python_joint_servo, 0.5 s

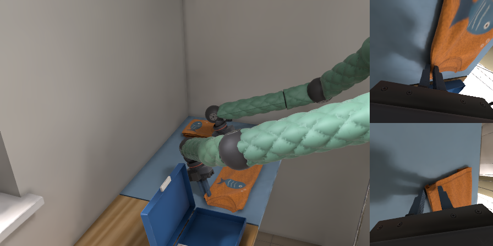R joints 26 45 -34 70 60 -103 -73, 671 -566 27, -45 7 -89, -88 14 45, 33. L joints 64 -8 -107 46 -89 86 -41, 726 -194 29, -36 23 -90, -91 11 40, 9. Torso joints 946. Base. Camera 448 1051 1008, 25 -86 -45, -97 -25 -5
right.servo_j([0.456, 0.788, -0.602, 1.220, 1.043, -1.797, -1.280])
right.gripper.move(0.033)
left.servo_j([1.123, -0.137, -1.869, 0.811, -1.555, 1.493, -0.723])
left.gripper.move(0.009)
torso.move(0.946)
base.move(0.000, 0.000, 0.000)

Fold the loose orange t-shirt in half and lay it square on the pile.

right.servo_j([0.407, 0.817, -0.567, 1.301, 1.000, -1.645, -1.258])
right.gripper.move(0.036)
left.servo_j([1.148, -0.117, -1.899, 0.880, -1.636, 1.392, -0.657])
left.gripper.move(0.036)
